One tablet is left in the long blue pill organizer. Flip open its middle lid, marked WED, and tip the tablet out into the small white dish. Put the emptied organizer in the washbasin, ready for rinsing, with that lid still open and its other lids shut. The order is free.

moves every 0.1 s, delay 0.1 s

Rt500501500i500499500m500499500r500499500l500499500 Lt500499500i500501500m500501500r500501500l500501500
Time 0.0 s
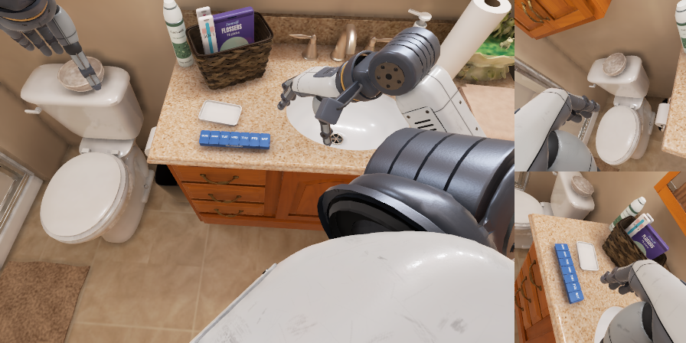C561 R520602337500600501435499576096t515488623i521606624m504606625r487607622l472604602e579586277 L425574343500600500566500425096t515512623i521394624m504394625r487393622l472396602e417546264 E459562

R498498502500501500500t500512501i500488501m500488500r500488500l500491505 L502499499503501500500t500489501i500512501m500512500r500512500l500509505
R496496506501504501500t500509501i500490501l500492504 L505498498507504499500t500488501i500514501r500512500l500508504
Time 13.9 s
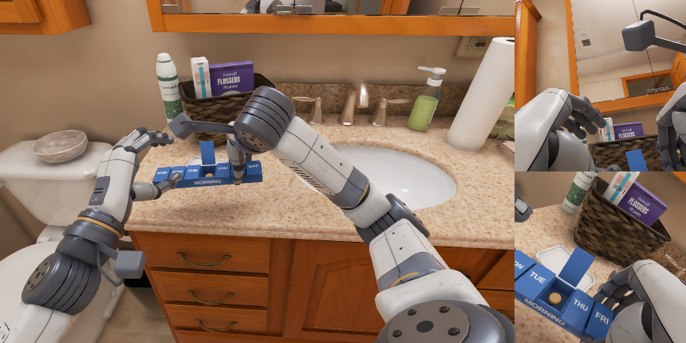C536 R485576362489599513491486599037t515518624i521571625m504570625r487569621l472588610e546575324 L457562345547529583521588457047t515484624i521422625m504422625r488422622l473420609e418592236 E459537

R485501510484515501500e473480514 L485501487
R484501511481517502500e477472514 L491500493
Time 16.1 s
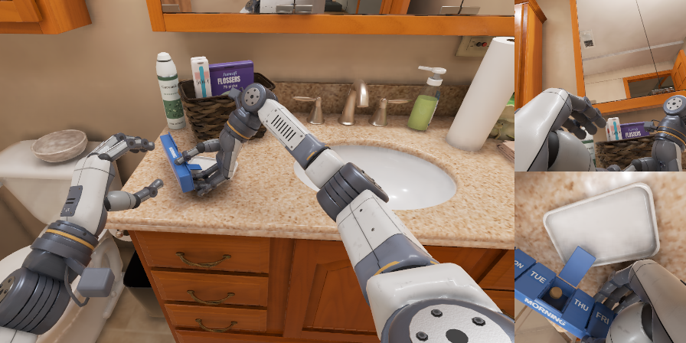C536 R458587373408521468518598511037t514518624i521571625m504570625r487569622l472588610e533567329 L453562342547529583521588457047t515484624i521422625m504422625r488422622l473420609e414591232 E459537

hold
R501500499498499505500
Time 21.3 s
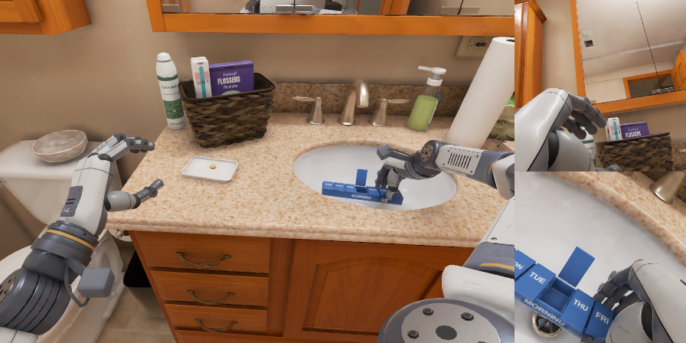C536 R585625394487599504515498599037t515518624i521571625m504570625r487569622l472588610e579549309 L453562342547529583521588457047t515484624i521422625m504422625r488422622l473420609e414591232 E459537

R503522500
R502511500
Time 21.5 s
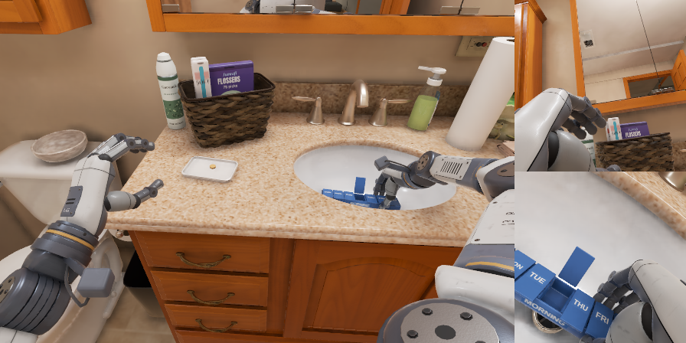C536 R586630394487599504515498599037t515518624i521571625m504570625r487569622l472588610e577551311 L453562342547529583521588457047t515484624i521422625m504422625r488422622l473420609e414591232 E459537

hold
hold
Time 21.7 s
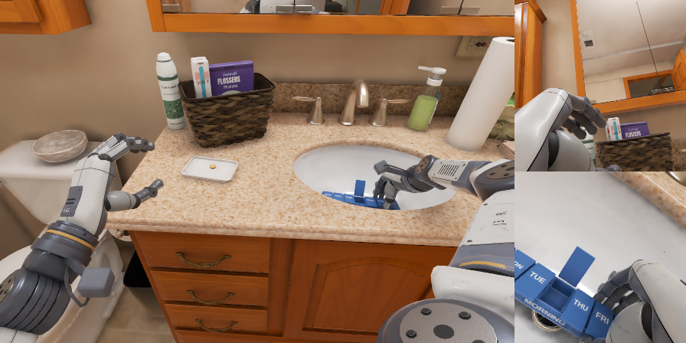C536 R586631394487599504515498599037t515518624i521571625m504570625r487569622l472588610e577552311 L453562342547529583521588457047t515484624i521422625m504422625r488422622l473420609e414591232 E459537

hold
R501504500
R502509500
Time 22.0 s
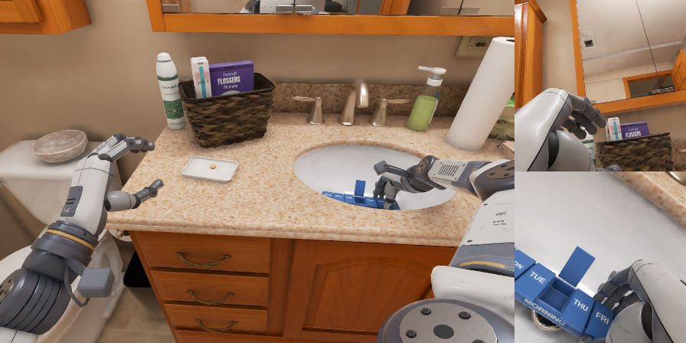C536 R586631394487599504515498599037t515518624i521571625m504570625r487569622l472588610e577552311 L453562342547529583521588457047t515484624i521422625m504422625r488422622l473420609e414591232 E459537

R503510500
R503508500
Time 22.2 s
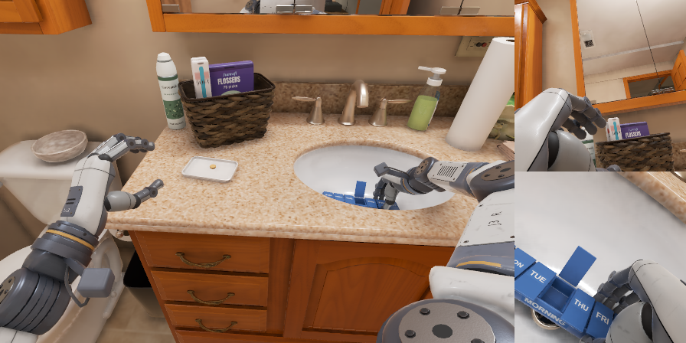C536 R586633394487599504515498599037t515518624i521571625m504570625r487569622l472588610e576554312 L453562342547529583521588457047t515484624i521422625m504422625r488422622l473420609e414591232 E459537

R502505500
hold
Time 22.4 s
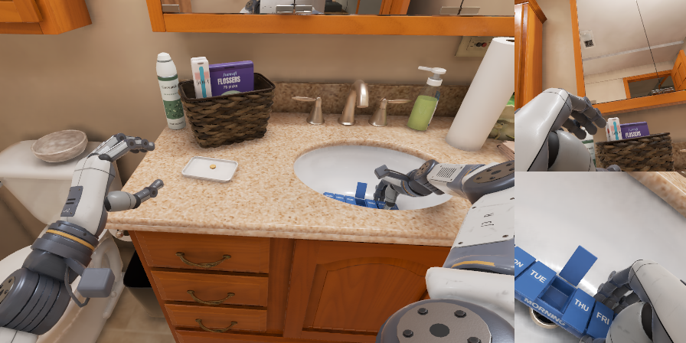C536 R587634395487599504515498599037t515518624i521570625m504570625r487569622l472588610e575554313 L453562342547529583521588457047t515484624i521422625m504422625r488422622l473420609e415591232 E459537

R500504500
hold
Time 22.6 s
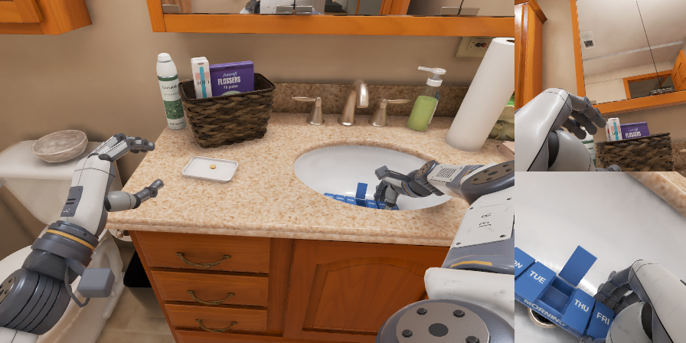C536 R587634395487599504515498599037t514518624i521570625m504570625r487569621l472588610e575554313 L453562342547529583521588457047t515484624i521422625m504422625r488422622l473420609e415591232 E459537

hold
Rt500522495i500489497m500495499r500497500
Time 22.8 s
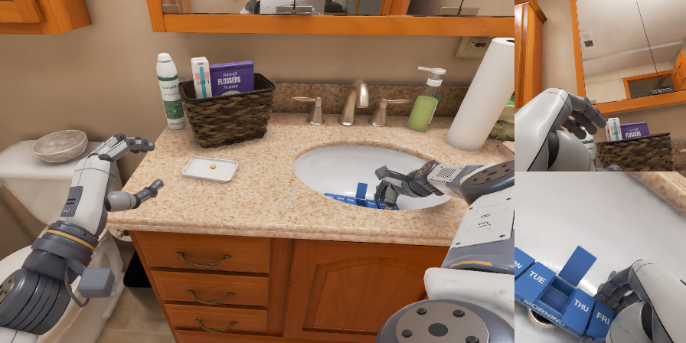C536 R587634395487599504515498599037t514518624i521570625m504569625r487569621l472588610e575554313 L453562342547529583521588457047t515484624i521422625m504422625r488422622l473420609e415591232 E459537

Rt500508499i500496499m500498500r500499500
Rt500499500i500501500m500501500r500501500
Rt500497500i500503500m500503500r500503500l500503499
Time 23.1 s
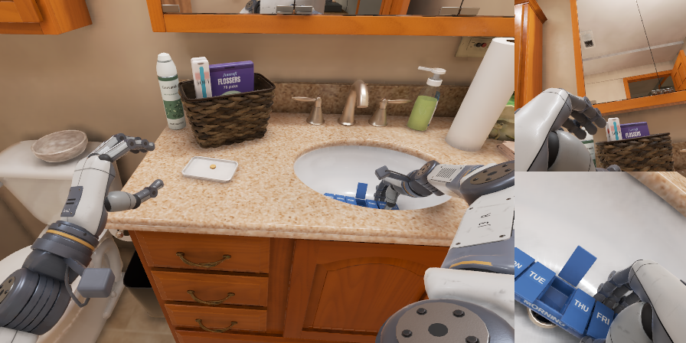C536 R587634395487599504515498599039t514516624i521570625m504570625r487569622l472588610e575555313 L453562342547529583521588457047t515484624i521422625m504422625r488422622l473420609e415591232 E459537

Rt500496500i500505500m500505500r500506500l500505498
Rt501486499i500518500m500518500r500513501l500511496
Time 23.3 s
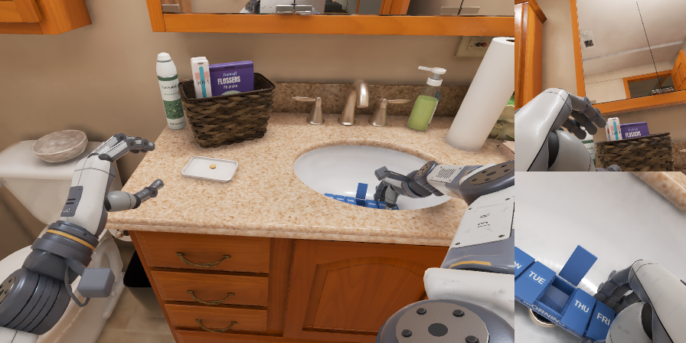C536 R587635394487599504515498599042t514515624i521572625m504572625r487571622l472589609e575555313 L453562342547529583521588457047t515484624i521422625m504422625r488422622l473420609e414591232 E459537

Rt501488499i500515500m500515500r500513500l500508497
Rt501494500i500510500r500512499l499507497
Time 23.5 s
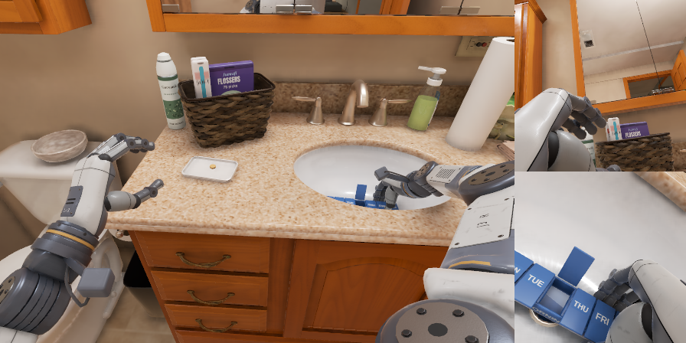C536 R587635394487599504515498599061t515507624i521583625m504582625r487579622l473594608e575555313 L453562342547529583521588457047t515484624i521422625m504422625r488422622l473420609e414591232 E459537

Rt500501500r500507499l500501500
Rl500498501
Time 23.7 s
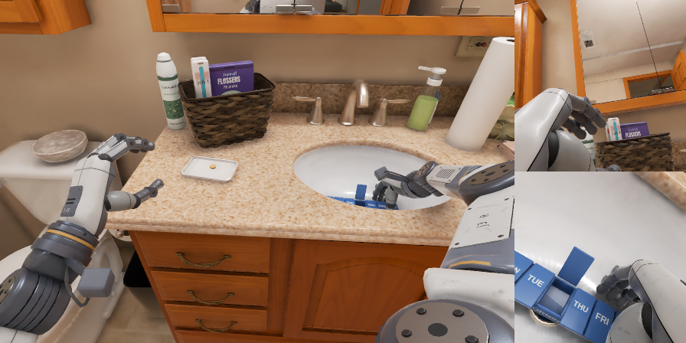C536 R587635394487599504515498599069t515503624i521588625m504587625r487587622l472597606e575555313 L453562342547529583521588457047t515484624i521422625m504422625r488422622l473420609e414591232 E459537

R500498500l500495502
R500488500l500495502
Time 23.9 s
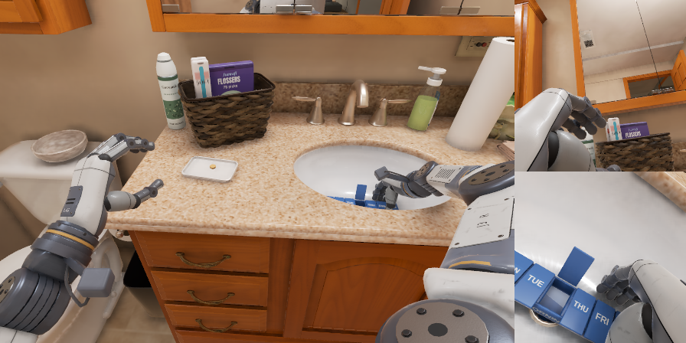C536 R587635394487599504515498599068t515505624i521588625m504587625r487589621l472595607e575555313 L453562342547529583521588457047t515484624i521422625m504422625r488422622l473420609e414591232 E459537

R500476500
R500466498
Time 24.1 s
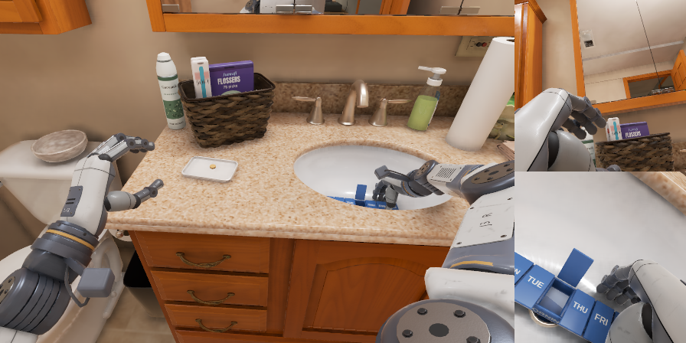C536 R587632394487599504515498599067t515505624i521588625m504587625r487589621l472592608e577552311 L453562342547529583521588457047t515484624i521422625m504422625r488422622l473420609e414591232 E459537

R500460496
R500454493
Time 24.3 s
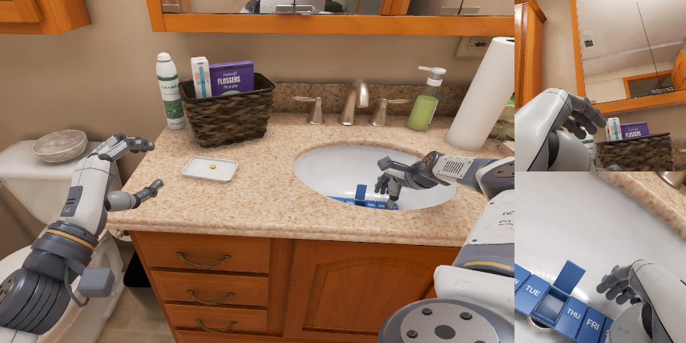C536 R587624394487599504515498599067t515505624i521588625m504587625r487589621l472591609e581547307 L453562342547529583521588457047t515484624i521422625m504422625r488422622l473420609e414591232 E459537

R500451489
R500449486
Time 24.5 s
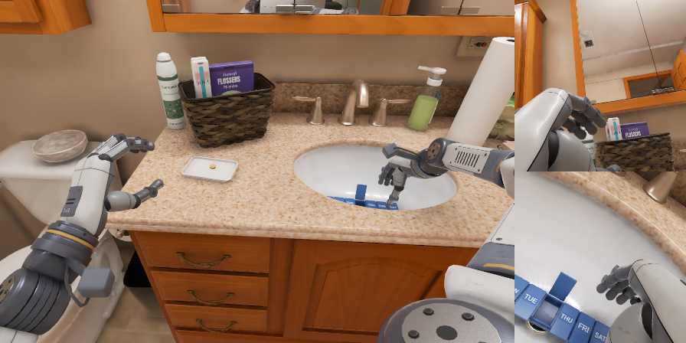C536 R587613392487599504515498599067t515505624i521588625m504587625r487589621l472591609e584542302 L453562342547529583521588457047t515484624i521422625m504422625r488422622l473420609e414591232 E459537

R499449484500500500500
R499453485
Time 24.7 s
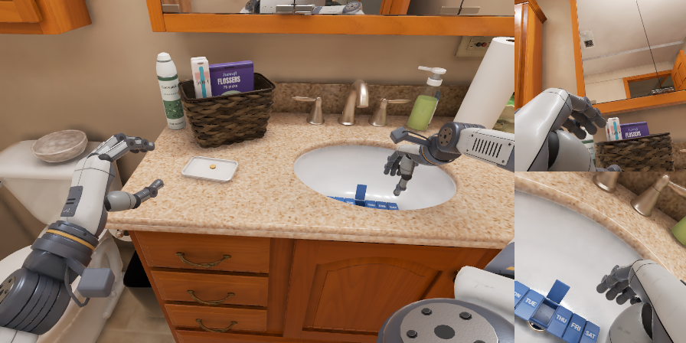C536 R587602389487599504516498599067t515505624i521588625m504588625r487589621l472591609e587536297 L453562342547529583521588457047t515484624i521422625m504422625r488422622l473420609e415591232 E459537

R499457487e507488481
R499468490499500500500e506498487
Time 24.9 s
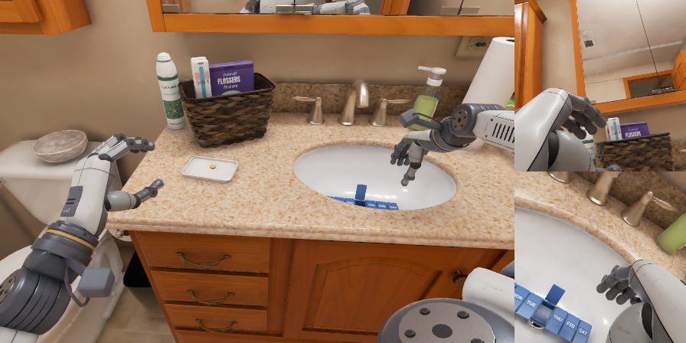C536 R587592386487599505516497599067t515505624i521588625m504588625r487589621l472591609e588533292 L453562342547529583521588457047t515484624i521422625m504422625r488422622l473420609e415591232 E459537

R500478493e504500492
R500489497e502501495
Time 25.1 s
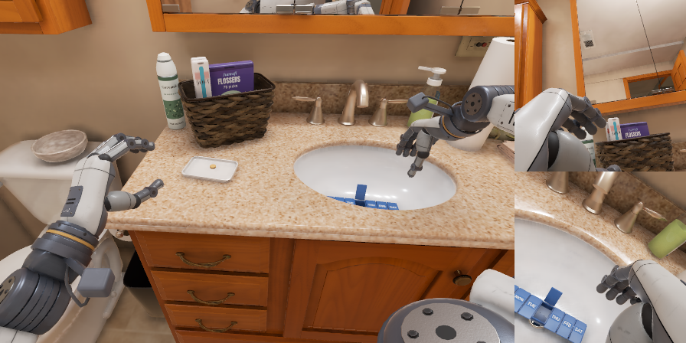C536 R586586383487599504516498599067t515505624i521588625m504588625r487589621l472591609e589533290 L453562342547529583521588457047t515484624i521422625m504422625r488422622l473420609e415591232 E459537

R500496499e500499499
hold
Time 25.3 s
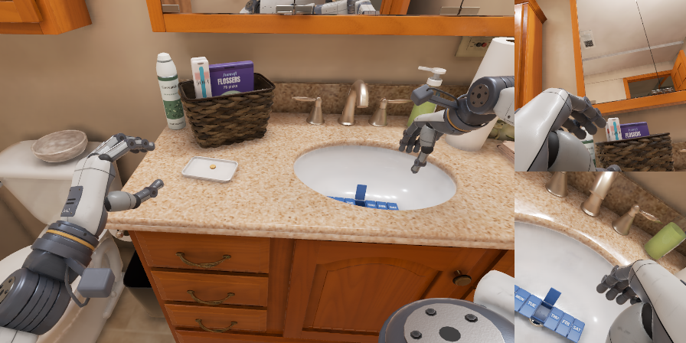C536 R587584383487599504516498599067t515505624i521588625m504588625r487589621l472591609e589533290 L453562342547529583521588457047t515484624i521422625m504422625r488422622l473420609e415592232 E459537

hold
hold
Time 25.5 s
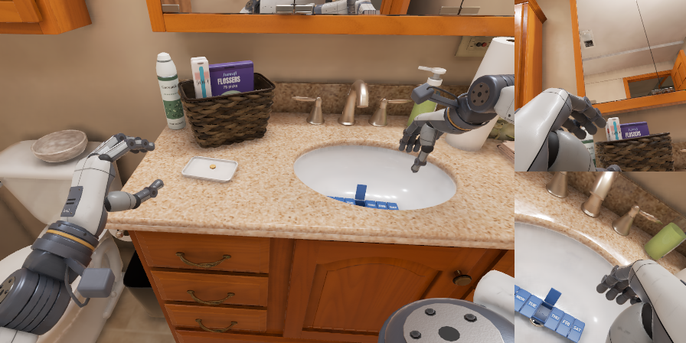C536 R587584383487599504516498599067t515505624i521588625m504588625r487589621l472591609e589533290 L453562342547529583521588457047t515484624i521422625m504422625r488422622l473420609e414591232 E459537

hold
hold
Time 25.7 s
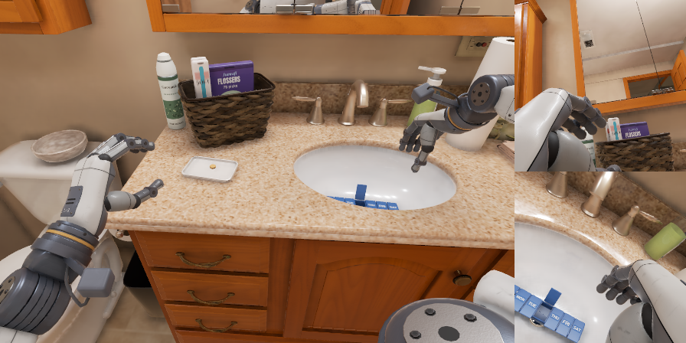C536 R587584383487599504516498599067t515505624i521588625m504588625r487589621l472591609e589533290 L453562342547529583521588457047t515484624i521422625m504422625r488422622l473420609e414591232 E459537

hold
hold
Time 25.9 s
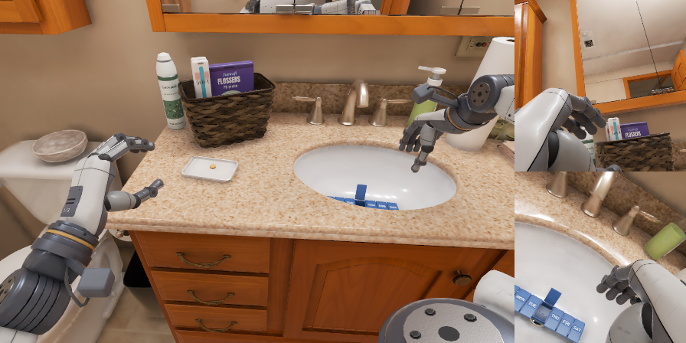C536 R587584383487599504516498599067t515505624i521588625m504588625r487589621l472591609e589533290 L453562342547529583521588457047t515484624i521422625m504422625r488422622l473420609e414591232 E459537

hold
hold
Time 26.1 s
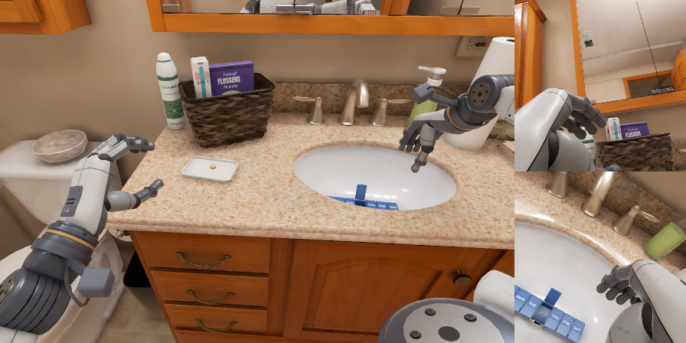C536 R587584383487599504516498599067t515505624i521588625m504588625r487589621l472591609e589533290 L453562342547529583521588457047t515484624i521422625m504422625r488422622l473420609e414591232 E459537

hold
hold
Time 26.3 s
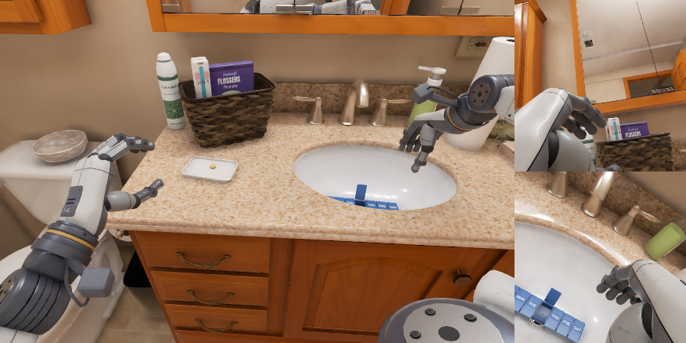C536 R587584383487599504516498599067t515505624i521588625m504588625r487589621l472591609e589533290 L453562342547529583521588457047t515484624i521422625m504422625r488422622l473420609e414591232 E459537

done
